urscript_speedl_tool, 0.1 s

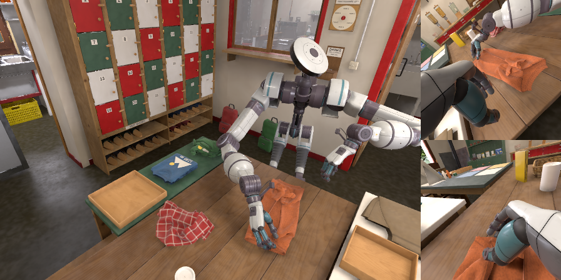R 279 867 648, 59 73 -35, -50 0 -86, 34, tips 21 31 153, 30 85 155, 5 85 155. L 621 755 953, 0 100 1, 82 -1 57, 40, tips 22 -28 153, 29 -88 155, 6 -88 155. Base. Camera 902, 1 51 86, 100 -2 0

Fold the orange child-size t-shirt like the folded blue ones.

speedl(in_tool([-0.008, 0.000, -0.007, 0.00, 0.00, 0.00]), a=5) # right
rq_move(182) # right
set_thumb([0.000, 0.000, 0.000]) # right
set_index([0.000, 0.000, 0.000]) # right
set_middle([0.000, 0.000, 0.000]) # right
speedl(in_tool([0.000, 0.000, 0.000, 0.00, 0.00, 0.00]), a=5) # left
rq_move(170) # left
set_thumb([0.000, 0.000, 0.000]) # left
set_index([0.000, 0.000, 0.000]) # left
set_middle([0.000, 0.000, 0.000]) # left
set_base([0.000, 0.000, 0.00])
